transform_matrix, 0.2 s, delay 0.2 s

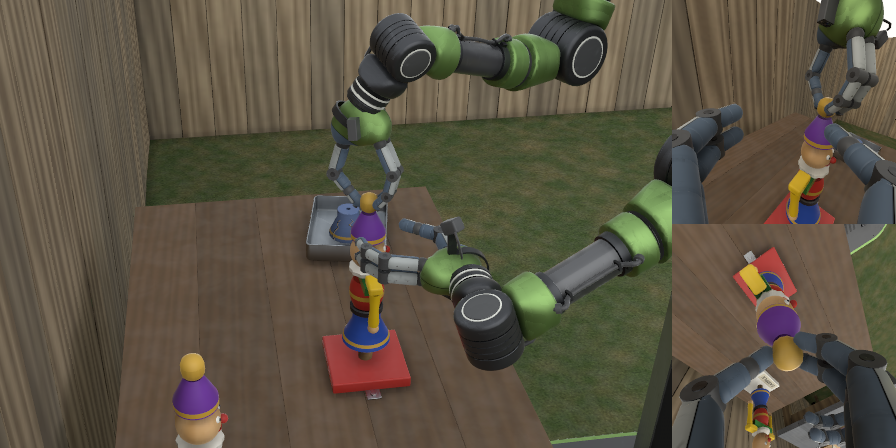R 557 1 326, -6 22 -97, -90 42 15, 17, tips 0 -16 143, 12 17 145, -12 19 146. L 550 120 326, 62 -79 0, -79 -62 0, 75, tips 0 47 145, 12 -46 147, -12 -46 147. Base. Camera 774 1148 991, -12 -84 -52, -99 14 0
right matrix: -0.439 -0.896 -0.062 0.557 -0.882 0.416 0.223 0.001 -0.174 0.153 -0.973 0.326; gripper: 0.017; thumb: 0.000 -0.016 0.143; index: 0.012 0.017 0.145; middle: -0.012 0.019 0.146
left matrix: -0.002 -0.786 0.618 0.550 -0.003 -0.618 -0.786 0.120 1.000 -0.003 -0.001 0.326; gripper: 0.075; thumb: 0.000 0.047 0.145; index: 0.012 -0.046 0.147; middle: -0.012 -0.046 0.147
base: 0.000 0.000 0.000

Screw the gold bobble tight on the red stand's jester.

right matrix: -0.981 -0.120 0.150 0.555 -0.096 0.983 0.159 0.002 -0.167 0.142 -0.976 0.327; gripper: 0.002; thumb: 0.000 0.006 0.133; index: 0.012 -0.001 0.138; middle: -0.012 -0.002 0.138
left matrix: -0.002 -0.786 0.618 0.549 -0.003 -0.618 -0.786 0.120 1.000 -0.004 -0.001 0.327; gripper: 0.076
